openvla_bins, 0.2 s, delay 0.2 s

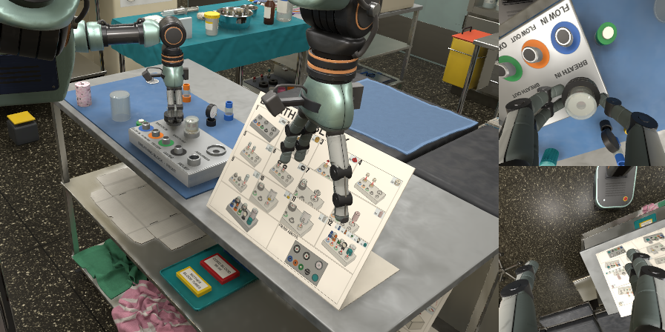R 88 18 712, -6 86 51, -34 -50 80, 126, tips 0 -75 146, 12 74 147, -12 74 147. L -215 -152 1517, -5 86 50, -21 -50 84, 47, tips 0 32 145, 12 -33 147, -12 -31 147. Base. Camera 736, 6 -86 -51

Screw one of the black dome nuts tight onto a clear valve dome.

128 128 128 128 128 128 255 128 128 128 128 128 128 128 128 128 128 128 128 122 204 172 65 128 128 128 128 128 128 128 128 128 128 128 128
